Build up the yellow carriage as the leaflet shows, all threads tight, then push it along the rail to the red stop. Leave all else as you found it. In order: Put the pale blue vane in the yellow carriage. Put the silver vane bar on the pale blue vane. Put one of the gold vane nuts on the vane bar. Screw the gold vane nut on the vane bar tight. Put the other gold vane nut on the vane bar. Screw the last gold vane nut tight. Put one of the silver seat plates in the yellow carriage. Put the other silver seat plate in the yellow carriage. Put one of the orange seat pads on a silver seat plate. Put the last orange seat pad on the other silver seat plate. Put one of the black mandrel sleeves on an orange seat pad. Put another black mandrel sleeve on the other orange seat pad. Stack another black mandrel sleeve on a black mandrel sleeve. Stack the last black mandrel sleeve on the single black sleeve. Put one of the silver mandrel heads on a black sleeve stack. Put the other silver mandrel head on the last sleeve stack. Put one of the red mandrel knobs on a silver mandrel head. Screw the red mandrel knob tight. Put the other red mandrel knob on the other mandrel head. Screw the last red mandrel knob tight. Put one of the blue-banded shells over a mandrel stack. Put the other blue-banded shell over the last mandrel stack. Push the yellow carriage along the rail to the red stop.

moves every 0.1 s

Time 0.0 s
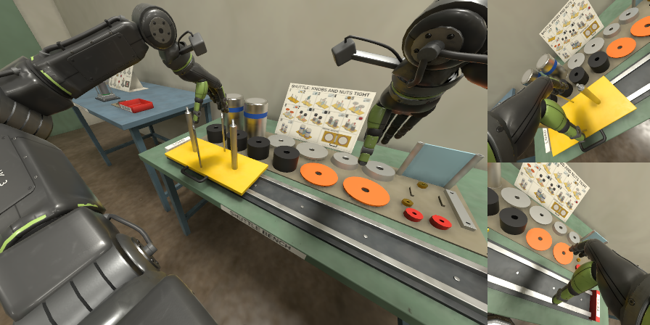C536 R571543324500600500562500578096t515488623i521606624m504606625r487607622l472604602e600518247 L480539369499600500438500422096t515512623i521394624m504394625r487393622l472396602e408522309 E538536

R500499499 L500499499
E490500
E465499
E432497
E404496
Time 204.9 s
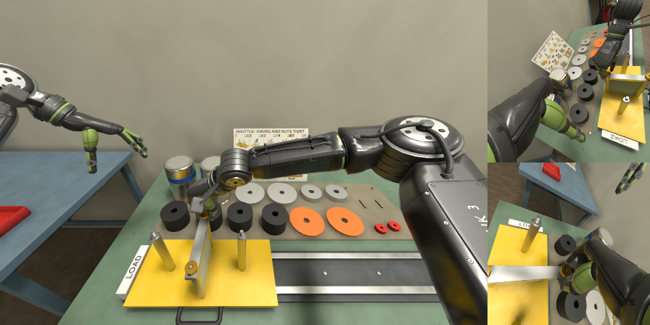C535 R475597326499600500413500549024t515520624i515574625m506543573r490540563l479539557e571531306 L419559339516597481424500435096t515512623i521394624m504394625r487393622l472396602e384556275 E500534

Rm500500501l500500502
Rm500500501r500501501
Rr500501501
hold
R501497499
R501493499
R501489499
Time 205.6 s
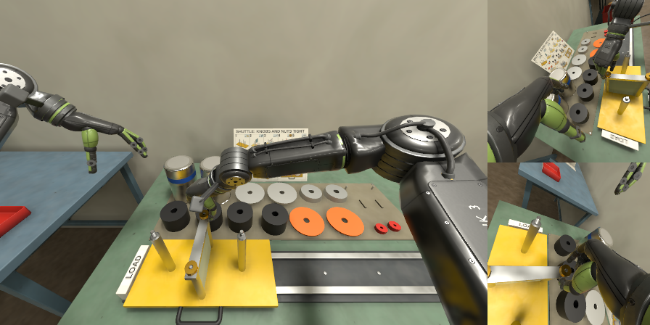C535 R475596326499600500413500549023t515520624i515574625m506543574r490540566l478539559e571531306 L419559339516597481424500435096t515512623i521394624m504394625r487393622l472396602e384556275 E500534

R501486499
R501487499
R501492498
hold
hold
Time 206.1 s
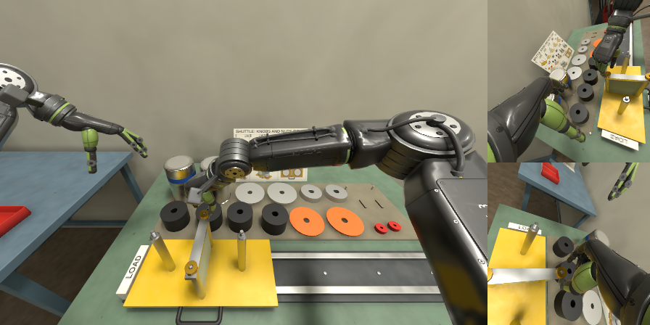C535 R475592326499600500413500549023t515520624i515574625m506543574r490540566l478539559e572529305 L419559339516597481424500435096t515512623i521394624m504394625r487393622l472396602e384556275 E500534

hold
Rt500498501i500503501m500500503
Rt500490502i502511502m499501516
Rt500478501i502522501m499519539
Rt501474499i505526498m499552547
Rt500477497i507520497m501556535
Rm501544514
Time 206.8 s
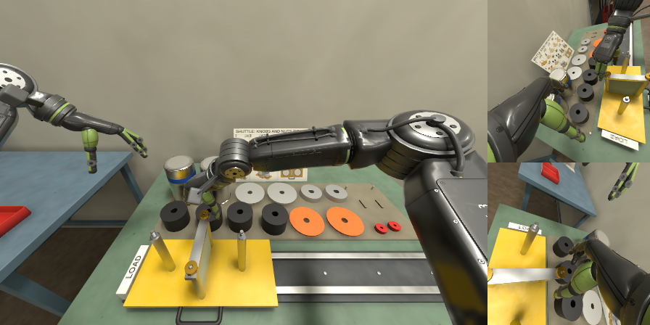C535 R475592326499600500413500549084t515494625i520601625m505584625r490540566l478539559e572529305 L419559339516597481424500435096t515512623i521394624m504394625r487393622l472396602e384556275 E500534

Ri504505499m501522501
hold
hold
hold
R506496502t500506501i500496501m500497499
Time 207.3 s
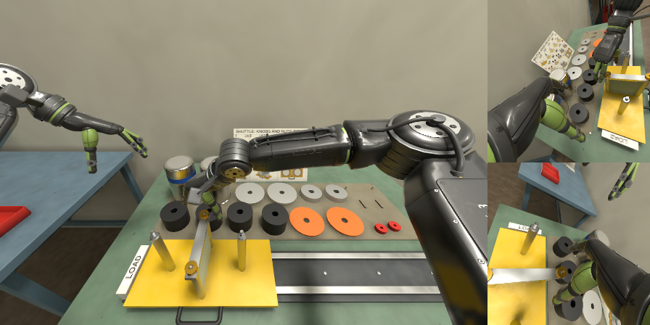C535 R475592326499600500413500549096t515488623i524606624m506606626r490540566l478539559e572529305 L419559339516597481424500435096t515512623i521394624m504394625r487393622l472396602e384556275 E500534

R512494505500502500500t500514501i500488501m500488499
R522501510500504500500t500509501i500488501m500489500
R532509515501506501500t500506500i500495500m500494500e524504496
R540514519501507501500t500503500i500496500m500495500e529506494
R543515520500507500500t500510501i500496501m500495500r500500499
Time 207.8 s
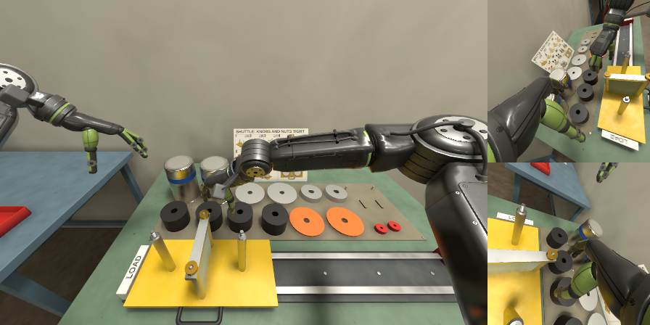C535 R489595333498600501417498556080t515500624i524595625m506595625r490540566l478539559e583530303 L419559339516597482424500435096t515512623i521394624m504394625r487393622l472396602e384556275 E500534

R543517521500507500500t500503500i500497500m501496500r500500501
R543516521500508500500t501511500i500496500m500495500r500500499
R543516521501508500500t500497499i500500499m501500500r500500501e526509490
R544516521501507500500t500497500m500501500
R544515521501507500500
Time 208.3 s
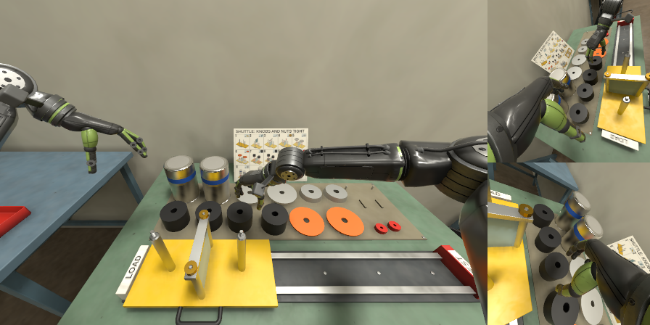C535 R512604345498600501426498567070t515505624i524590625m507590625r490540566l478539559e598537298 L419559339516597482424500435096t515512623i521394624m504394625r487393622l472396602e384556275 E500534

R544516521500508500500t500497500i500501500
R544517521500508500500
R543516521501508500500e515509491
R543516521501508500500
R543515522501507500500
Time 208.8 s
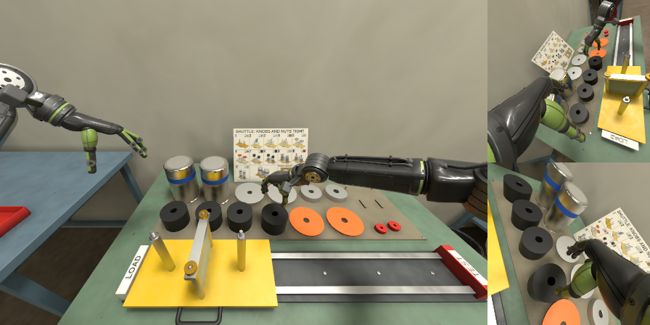C535 R535614357498600502437498578074t515502624i524591625m506591625r490540566l478539559e609544292 L419559339516597482424500435096t515512623i521394624m504394625r487393622l472396602e383556275 E500534

R543516521500507500500
R543516521500508500500
R544516521501508500500e506510496
R543516521501508500500
R543515521501508500500
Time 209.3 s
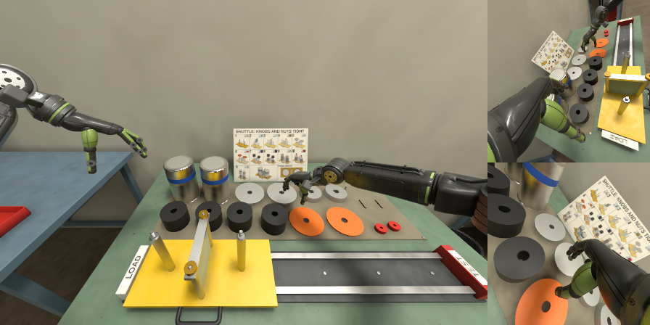C535 R559623369498600502449497586074t515502624i524591625m506591625r490540566l478539559e613551289 L419559339516597482424500435096t515512623i521394624m504394625r487393622l472396602e383556275 E500534

R543516520501507500500
R543516521501507500500
R542516520501508500500
R537514518500507500500
R531511515500506500500
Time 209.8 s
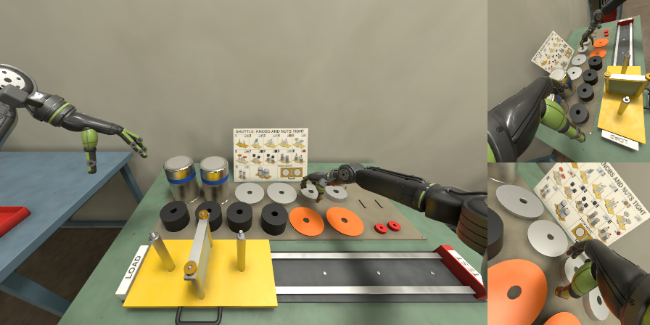C535 R581632381498600503461497592074t515502624i524591625m506591625r490540566l478539559e613560289 L419559339516597482424500435096t515512623i521394624m504394625r487393622l472396602e383556275 E500534

R523508511501504500500e493508505
R517505507501503500500
R509502504
hold
hold
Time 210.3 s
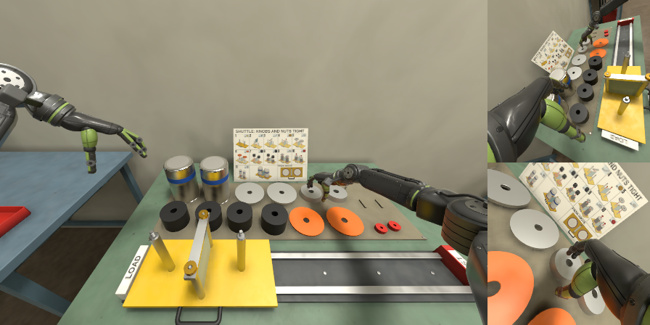C535 R589635385498600503465497594074t515502624i524591625m506591625r490540566l478539559e610563291 L419559339516597482424500435096t515512623i521394624m504394625r487393622l472396602e383556275 E500534

hold
hold
hold
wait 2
B500500504
B501502515
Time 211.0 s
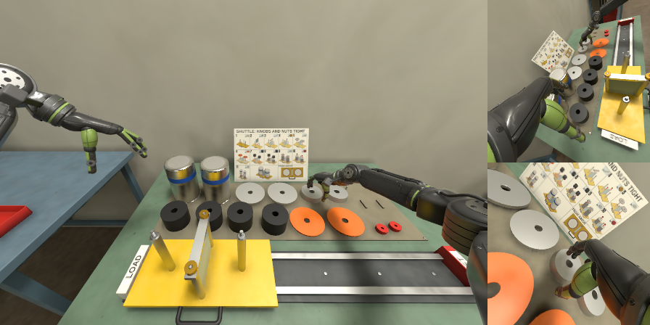C535 R589635385498600503465496594074t515502624i524591625m506591625r490540566l478539559e611563290 L419559339516597481424500435096t515512623i521394624m504394625r487393622l472396602e383556275 E500534

R499498499 B501504530
B502506545
B503507557
B503508565
B502509568
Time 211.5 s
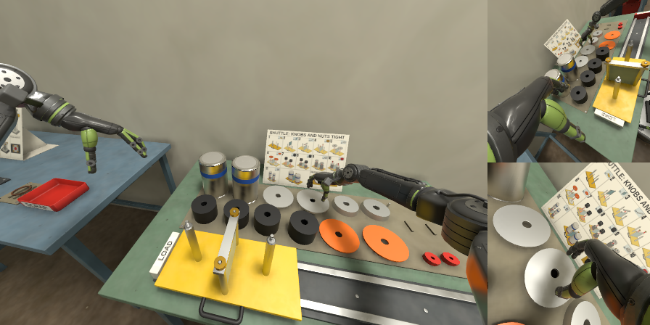C535 R589635385498600503465496594074t515502624i524591625m506591625r490540566l478539559e613563287 L419559339516597481424500435096t515512623i521394624m504394625r487393622l472396602e385556278 E500534

B502509568
B502508564
B502506556
B502505544
B502504529
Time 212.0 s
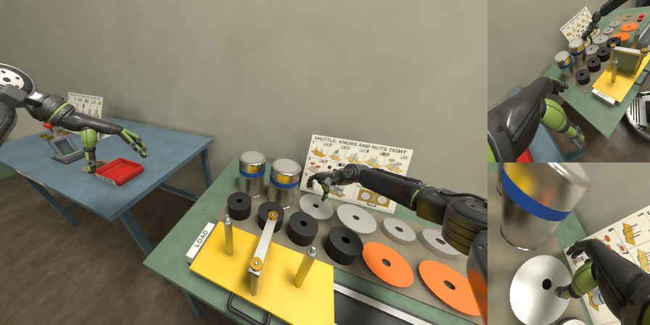C535 R589635385499600503465497594074t515502624i524591625m506591625r490540566l478539559e612563290 L419559339516597482424500435096t515512623i521394624m504394625r487393622l472396602e384556276 E500534

B501502513
hold
hold
hold
hold
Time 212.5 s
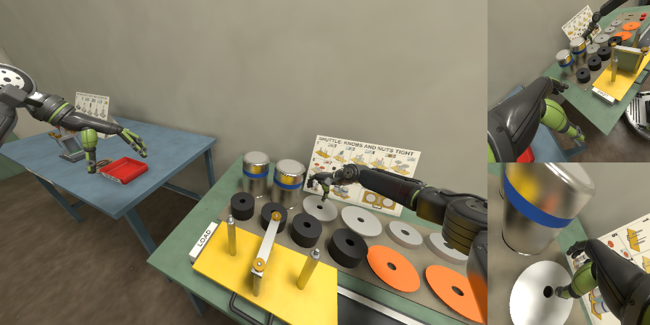C535 R589635385499600503465496594074t515502624i524591625m506591625r490540566l478539559e610563291 L419559339516597482424500435096t515512623i521394624m504394625r487393622l472396602e383556275 E500534

hold
R501508498
R502518497
R502523498
R502523499500501500500
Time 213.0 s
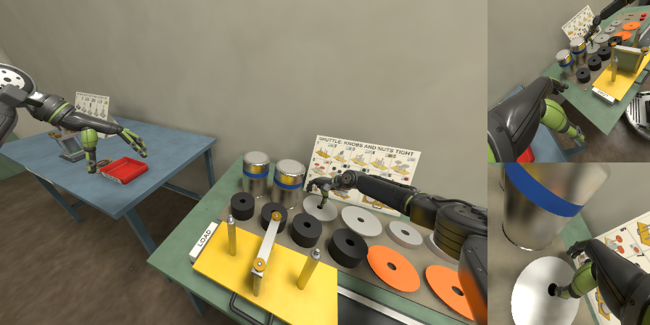C535 R590643385498600503465497594074t515502624i524591625m506591625r490540566l478539559e609567291 L419559339516597482424500435096t515512623i521394624m504394625r487393622l472396602e383556275 E500534

R501521499
R500517498
R500510498
hold
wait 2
Rt499498500
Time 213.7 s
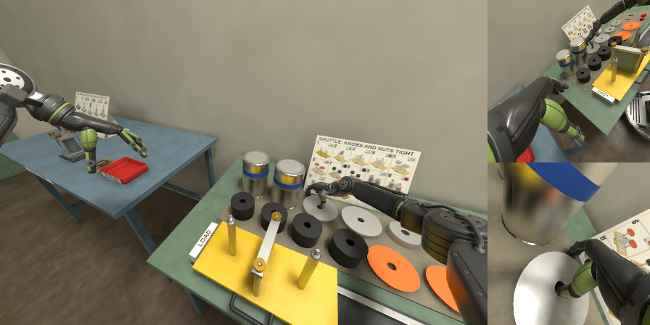C535 R590650384499600503466497594073t516503625i524591625m506591625r490540566l478539559e607573292 L419559339516597481424500435096t515512623i521394624m504394625r487393622l472396602e383556275 E500534

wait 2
R501499498
hold
Rt499497499
hold
Rt499504500i500493500m500494500
Rt499512500i500487500m500488500
Rt500513500i500487500m500488500
Rt500511500i500497500m500488500
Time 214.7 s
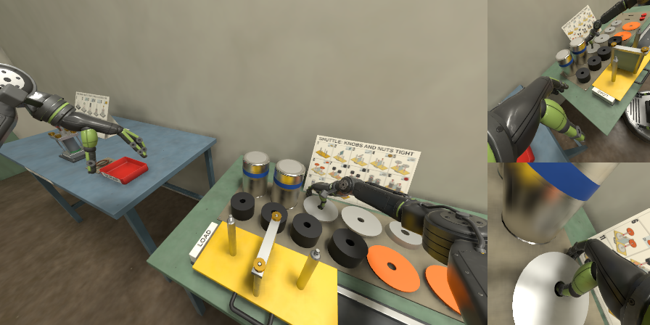C535 R590650384499600503466497594058t515510624i524583625m506583625r490540566l478539559e607573292 L419559339516597481424500435096t515512623i521394624m504394625r487393622l472396602e383556275 E500534

Rt500505500i500497500m500498500
Rt501520498i499490499m500492498r500500497l501500498
Rt502534493i498483498m500486496
Rt503538491i498481497m499483495r500500497l501501497
R500499499t503539490i498479497m499481495r500500497
Rr500500497l501500498
Rr500500497l500500498
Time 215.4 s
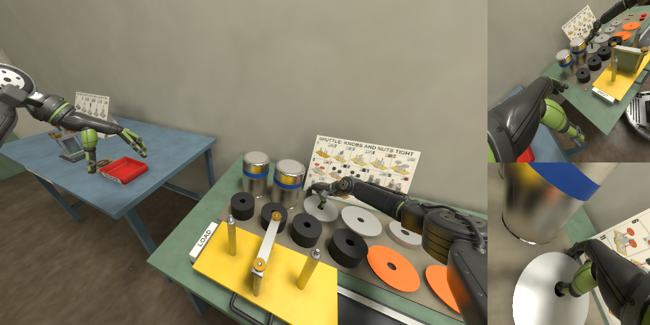C535 R590650384499600503466497594055t515512624i524582625m506581625r490540562l479540556e607573292 L419559339516597482424500435096t515512623i521394624m504394625r487393622l472396602e383556275 E500534

Rm500481495r500500497l500500498
hold
R500497499t502538490r500501497l500501498 L501499499t500495501i500505501m500506500r500506500l500504502
R500488499 L503500498497498500500t500489501i500512501m500512500r500512500l500509505
R500476499 L506502498494495500500t500488501i500514501m500512500r500512500l500508504
R500462499r500501498l500501498e509476498 L508503497492493499500t500487500i500512500m500512500r500512500l500506503
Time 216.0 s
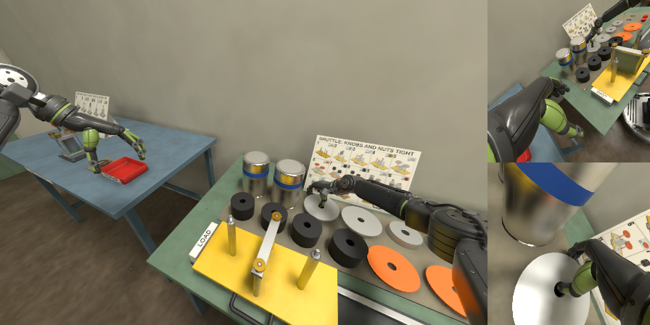C535 R590646384499600503466497594055t514512625i524582625m506581625r490541558l478541553e609570291 L420559338517596478426497433082t515502624i521406626m504404625r488404622l472403606e384556275 E500534

R500451499e509469497 L509504496490492499500t500488500i500511500m500512500r500512500l501508503
R499445499 L510505496488491499500t500488500i500511500m500512500r500512500l501508503
R499444498r499502499 L512505497487490498500t500487500i500511500m500512500r500512500l501510502
R497446497 L512506497486489498500t500499500i500502500m500504500r500506500l500509501
R493449495 L512506497486489499500t500491499i500504499m500502499r500505500l500509500
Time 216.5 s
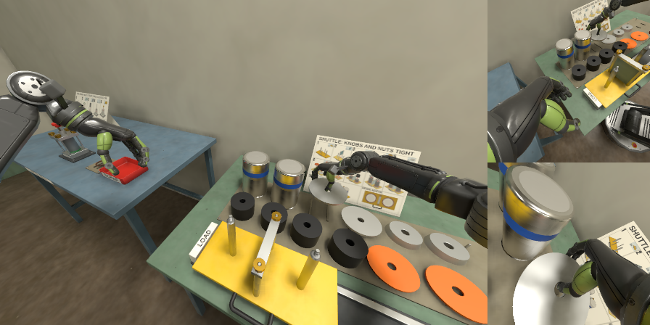C535 R589619384498600504466496594055t514512625i524582625m506581625r490543556l478542551e614554288 L426562337525588460439482423050t515486624i521421626m504420625r488420622l473416610e385557277 E500534

R489453492499501500500e502475497 L512506497487489499500t500498500i500505500m500505500r500504500l499501499
R485457490499502499500e501475496 L511506496487490499500i500505500m500505500r500504500l500503499
R481461487499502499500e501478495 L511506496486490499500t500498500i500503500l500503500
R477466485500503500500e501480495 L511506496486489498500t500491499i500504500l500504500
R473472483499504500500e499481496 L511506496487489498500t501477495i500511498m500504499
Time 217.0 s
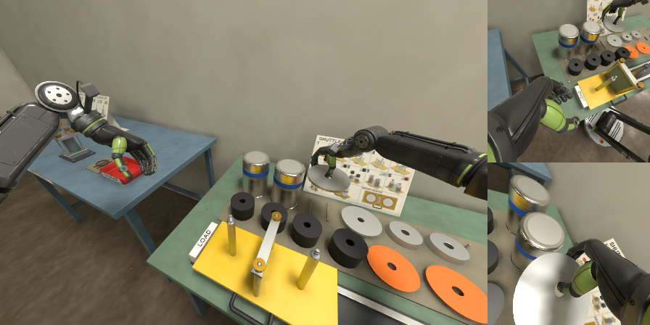C535 R581597379499600504470496595055t514512625i524582625m506581625r490543556l478542551e617542283 L433566335537574444454462420041t515481624i521426625m504425625r488425622l473422609e387558279 E500534

R468475480499504500500e498481496 L511506496487489499500t500496500i500503500m500502500
R463479477499504500500e496482498 L512507496487489499500t500506501i500497500m500501500
R460483476499505500500e493482501 L512506495487490499500m500499501
R456487474499506500500e490483504 L511506495486490499500
R454489472499506500500e487483506 L511507496486489498500m500499500
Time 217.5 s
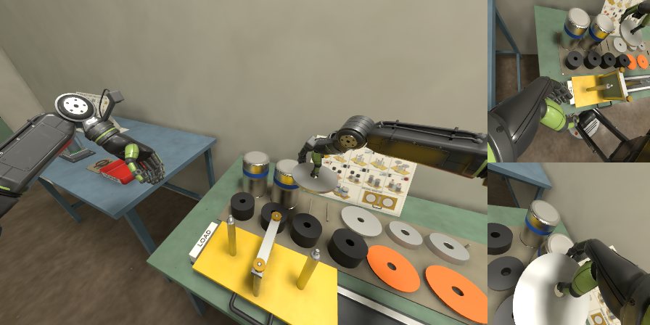C535 R560588367499600504479496598055t514512625i524582625m506581625r490543556l478542551e615532282 L440569333551557436469442424038t515480624i521426625m504426625r488425622l472423609e387560280 E500534

R453490471499506500500e483484509 L512507496487489498500
R453490471499506500500e480483511 L512506495487489499500
R454490471499506500500e476482513 L512506495486490499500
R454490472499507500500e472482514 L511507495486490498500
R454491472499507500500e467482515 L512507495487489498500
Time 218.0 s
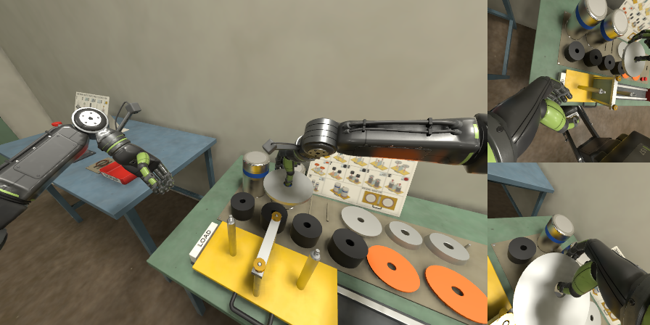C535 R535584352500600505491496599055t514512625i524582625m506581625r490543556l478542551e603523288 L447573331566538435481424437040t515481624i521426625m504426625r488425622l472423609e387563280 E500534

R454491472499506501500e464482514 L512506495487489499500
R454491471499506501500e461482512 L512506494486489499500
R454491471498506500500e457483511 L512506494486489499500
R455490471499506500500e454485509 L512506494487490499500
R457491473499506500500e455487507 L512506494487490499500
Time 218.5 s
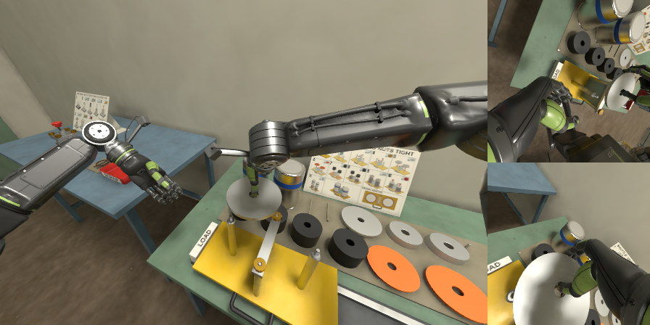C535 R509579337501600504503496600055t514512625i524582625m506581625r490543556l478542551e582513294 L454576329579520442490411456040t515481624i521426625m504426625r488425622l472423609e387566278 E500534

R466499478499505500500e462493506 L513506494486489498500
R477507484499503500500e472499506 L513506494486489498500
R489513491e484504506 L514506494487490499500
R497514497499500501500e492506505 L514506494487490499500
R500508499499500501500 L513506494486489499500
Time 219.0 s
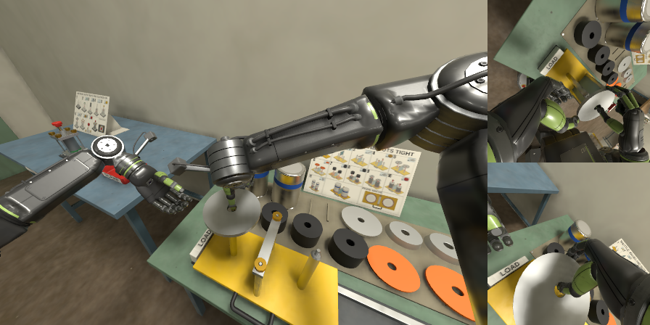C535 R498584330501600504508496600055t514512625i524582625m506581625r490543556l478542551e568512297 L462579327590504456494402479040t515481624i521426625m504426625r488425622l472423609e385568275 E500534

L512505494487490499500
R501497498 L511505494488491499500
L510504495490492499500
L508503496493494499500
L506501497495496500500
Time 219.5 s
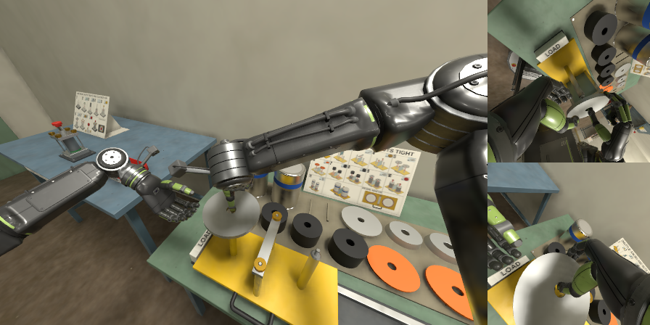C535 R498585330501600504508496600055t514512625i524582625m506581625r490543556l478542551e568512297 L467582326596494472493400499040t515481624i521426625m504426625r488425622l472423609e384570272 E500534

L503500498497498500500
L502499498499499500500
hold
hold
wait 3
L502498498
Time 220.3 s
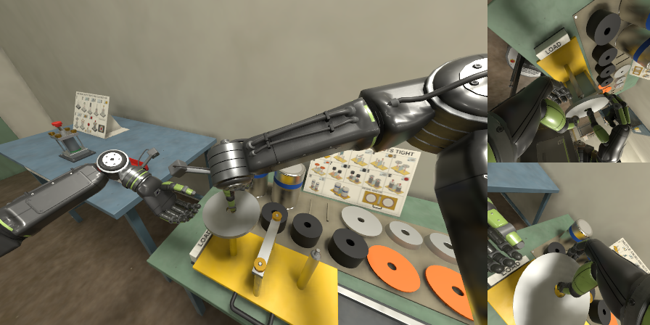C535 R498585330501600504508496600055t514512625i524582625m506581625r490543556l478542551e568512297 L468582326596493474493400502040t515481624i521426625m504426625r488425622l472423609e383570272 E500534

hold
L501498498
L501498498
hold
L502499499
L507504498501500498500
Rt504538490 L513509497502500495500
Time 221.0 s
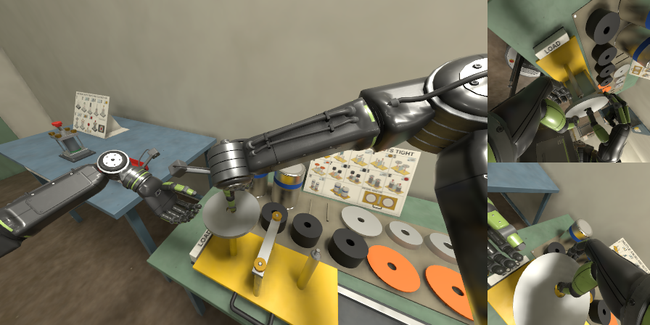C535 R498585330501600504508496600055t514512625i524582625m506581625r490543556l478542551e568512297 L469583325596492474492400501040t515481624i521426625m504426625r488425622l472423609e384571272 E500534

L517507495502500496500
L519501494
L519498493
L517498494e503498505
L511498496
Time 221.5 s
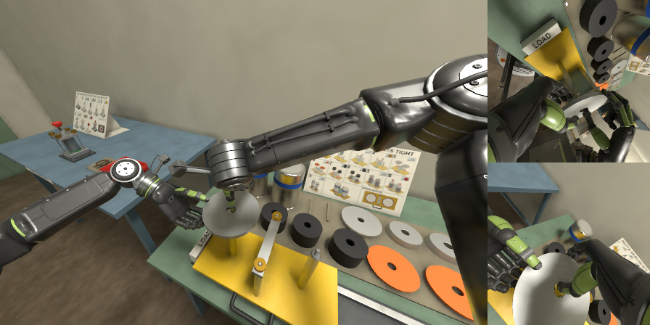C535 R498585330501600504508496600055t515512625i524582625m506581625r490543556l478542551e568512297 L478585323596489474489401499040t515481624i521426625m504426625r488425622l472423609e385573273 E500534

L504499498
hold
hold
Lt500495500i500504500m500505500r500505500l500505500
hold
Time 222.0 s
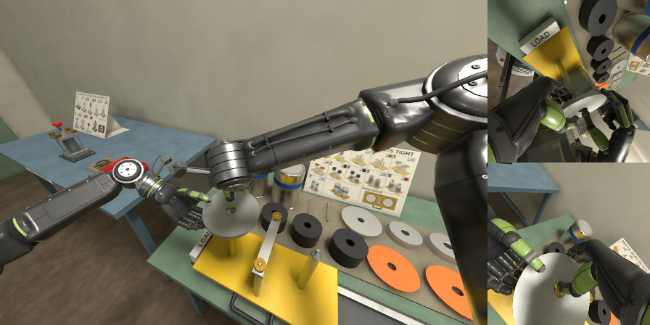C535 R498585330501600504508496600055t515512625i524582625m506581625r490543556l478542551e568512297 L479585323596489474489401500038t515480624i521426625m504426625r488425622l472424609e385573274 E500534

Li500504500m500505500r500505500l500505500
Lt500496500i500504500m500505500r500505500l500505500
R501498499 Lt500497500i500504500m500505500r500505500l500505500
Lt500497500i500504500m500505500r500505500l500505500
Lt500496500i500504500m500505500r500505500l500505500
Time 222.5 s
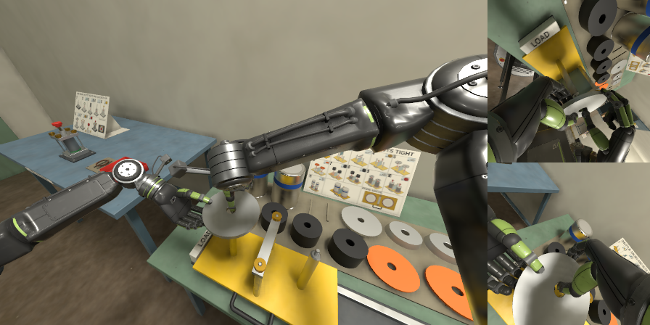C535 R498585330501600504508496600055t515512625i524582625m506581625r490543556l478542551e568512297 L479585323596489474489401500024t515474624i521433625m504435625r488434622l472432609e385573274 E500534

Li500504500m500505500r500505500l500505500
Lt500496500i500504500m500505500r500505500l500505500
Lt499496500i500504500m500505500r500505500l500505500
Lt499496500i500504500m500505500r500505500l500505500
Lt500496500i500504500m500500499r500505500l500505500
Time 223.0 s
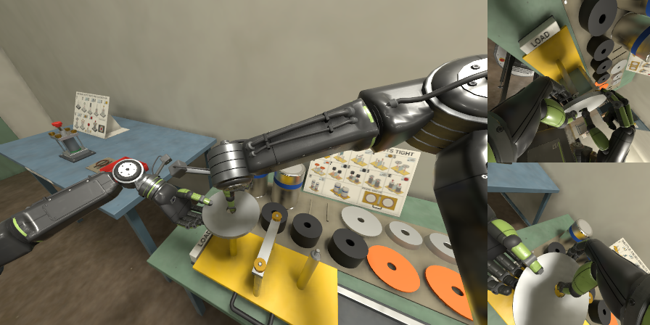C535 R498585330501600504508496600055t515512625i524582625m506581625r490543556l478542551e568512297 L479585323596489474489401500013t515468624i521439625m504441626r488441622l472440609e385573274 E500534

Lt500496500i500504500m500499500r500505500l500505500
Lt500496500i500504500r500506500l500505500
Li500505500r500500499l501504500
Lt500500499i500505500
Lt501487496i500505498m500504499r500504498l500499500
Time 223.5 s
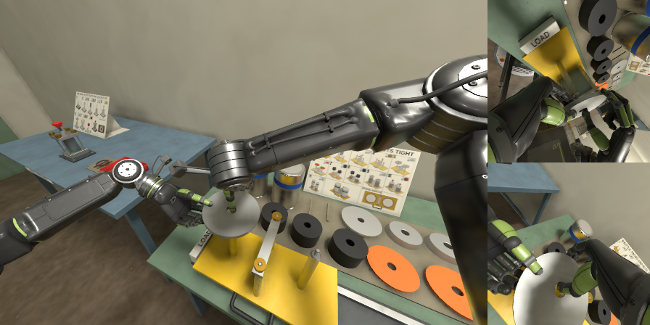C535 R498585330501600504508496600055t515512625i524582625m506581625r490543556l478542551e568512297 L479585323596489474489401499009t515466625i521443626m504440626r487444622l473447609e385573274 E500534

Lt503474489i499512494m500507497r501503499
Lt505463482i499518491m500510495r501504499
Lt505465483r501505498
Li498519491l500501500
hold
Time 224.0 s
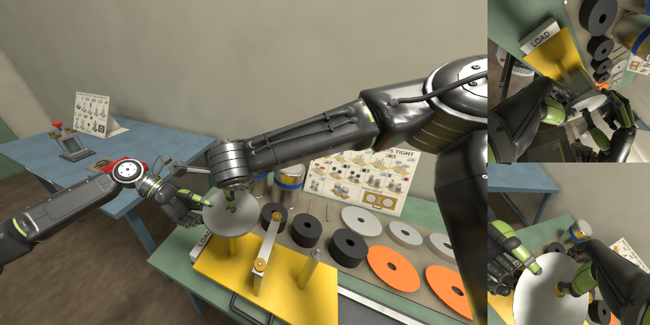C535 R498585330501600504508496600055t515512625i524582625m506581625r490543556l478542551e568512297 L479585323596489474489401500004t516463624i526444625m503444624r488444622l472445609e385573274 E500534

Lm501507497
R501499498500500500500t502531494i498483498m501485497 Lt503465482r501506498
Rt501512499i499493500m500494499
Rt500499500i500501500m500501500 Li492519491
Rt500497500i500503500m499503500
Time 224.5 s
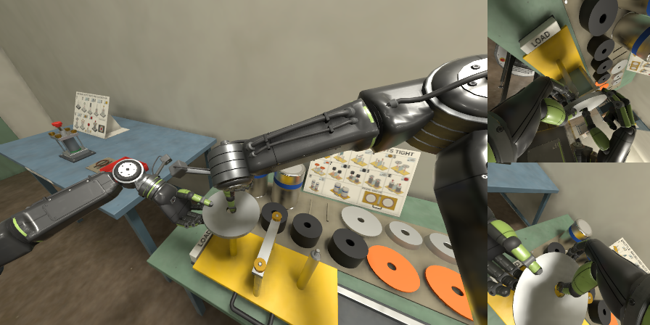C535 R498585330501600504508496600057t515511625i524583626m506582625r490543556l478542551e568512297 L479585323596489474489401500004t516464624i526444625m504444624r488445622l472446609e385573274 E500534

Rt500496500i500505500m500505500
Rt500489499i500511500m500510500r500499502l500499501
Rt500492500i500506500m501506500r500498506l501498505
Rt500495500i500502500r500498504l500498504 L501497499500500499500
Rt500501500r501497504l501498506
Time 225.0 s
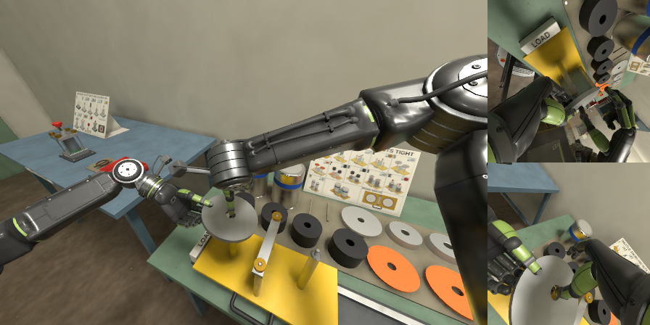C535 R498585330501600504508496600075t515501624i524591626m506591625r490541560l478540555e568512297 L479585323596490474489401499005t515463624i519443625m504444624r488448621l472446609e385573274 E500534

Rr500499505
Rt500502500l501500504
Rl500500502
Rr500500502
Rr500500501
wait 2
